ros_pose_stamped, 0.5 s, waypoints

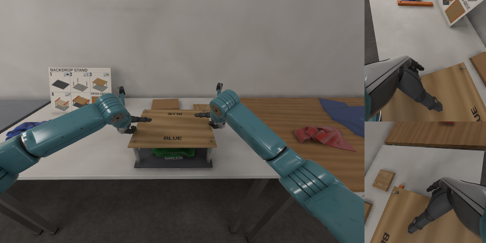R 700 -111 139, 64 53 -56, 7 -76 -64, 72, tips 15 -12 123, 15 105 124, 5 43 74. L 667 186 137, 63 -52 -58, -6 -78 63, 71, tips 15 12 123, 15 -104 124, 6 -43 74. Base. Head 0 36. Camera 184 0 507, 81 0 -58, 0 -100 0
right_pose: {position: {x: 0.7001, y: -0.1114, z: 0.1387}, orientation: {x: -0.879, y: 0.086, z: -0.330, w: 0.333}}
right_gripper: {position: 0.0716}
right_thumb: {thumb_x: 0.0151, thumb_y: -0.0124, thumb_z: 0.1230}
right_index: {index_x: 0.0153, index_y: 0.1053, index_z: 0.1235}
right_middle: {middle_x: 0.0053, middle_y: 0.0432, middle_z: 0.0741}
left_pose: {position: {x: 0.6667, y: 0.1859, z: 0.1372}, orientation: {x: 0.884, y: 0.085, z: 0.326, w: 0.323}}
left_gripper: {position: 0.0705}
left_thumb: {thumb_x: 0.0152, thumb_y: 0.0118, thumb_z: 0.1227}
left_index: {index_x: 0.0153, index_y: -0.1040, index_z: 0.1243}
left_middle: {middle_x: 0.0057, middle_y: -0.0433, middle_z: 0.0741}
base: {forward: 0.0000, left: 0.0000, turn_left: 0.000}
head: {pan: -0.001, tilt: 0.620}

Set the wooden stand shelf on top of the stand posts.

right_pose: {position: {x: 0.7007, y: -0.1274, z: 0.1391}, orientation: {x: -0.878, y: 0.087, z: -0.330, w: 0.335}}
right_gripper: {position: 0.0717}
right_thumb: {thumb_x: 0.0152, thumb_y: -0.0124, thumb_z: 0.1231}
right_index: {index_x: 0.0153, index_y: 0.1062, index_z: 0.1236}
right_middle: {middle_x: 0.0061, middle_y: 0.0434, middle_z: 0.0742}
left_pose: {position: {x: 0.6671, y: 0.2014, z: 0.1380}, orientation: {x: 0.884, y: 0.086, z: 0.326, w: 0.325}}
left_thumb: {thumb_x: 0.0152, thumb_y: 0.0120, thumb_z: 0.1226}
left_index: {index_x: 0.0154, index_y: -0.1053, index_z: 0.1235}
left_middle: {middle_x: 0.0052, middle_y: -0.0433, middle_z: 0.0751}
base: {forward: 0.0002, left: 0.0000, turn_left: 0.000}
